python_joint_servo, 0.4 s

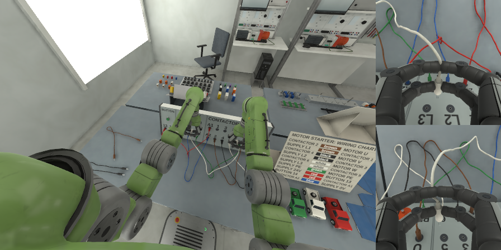R joints -6 2 81 25 105 165 21, 513 -153 1059, -19 -1 -98, 0 100 -1, 0, tips 18 -7 129, 18 4 129, -18 11 132, -18 -11 132. L joints -10 8 76 21 66 -153 -15, 533 110 1052, -16 1 -99, 1 100 0, 0, tips 18 7 129, 18 -4 128, -18 -11 132, -18 11 131. Torso joints 817. Base. Head 14 50. Camera 109 19 1659, 62 16 -77, 25 -97 0
right.servo_j([-0.097, 0.033, 1.409, 0.439, 1.841, 2.881, 0.363])
right.gripper.move(0.000)
right.move_thumb(0.018, -0.007, 0.129)
right.move_index(0.018, 0.004, 0.129)
right.move_middle(-0.018, 0.011, 0.132)
right.move_ring(-0.018, -0.011, 0.132)
left.servo_j([-0.181, 0.139, 1.330, 0.374, 1.145, -2.667, -0.270])
left.gripper.move(0.000)
left.move_thumb(0.018, 0.007, 0.129)
left.move_index(0.018, -0.004, 0.128)
left.move_middle(-0.018, -0.011, 0.132)
left.move_ring(-0.018, 0.011, 0.131)
torso.move(0.817)
base.move(0.000, 0.000, 0.000)
head.move(0.252, 0.875)

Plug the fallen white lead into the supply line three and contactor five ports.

right.servo_j([-0.116, 0.069, 1.447, 0.320, 1.942, 2.788, 0.481])
right.move_thumb(0.018, 0.000, 0.125)
right.move_index(0.018, -0.006, 0.122)
right.move_middle(-0.018, -0.008, 0.120)
right.move_ring(-0.018, 0.008, 0.121)
left.servo_j([-0.208, 0.462, 0.940, 0.342, 1.051, -2.533, -0.350])
left.move_thumb(0.018, 0.001, 0.125)
left.move_index(0.018, 0.007, 0.121)
left.move_middle(-0.018, 0.007, 0.121)
left.move_ring(-0.018, -0.007, 0.121)
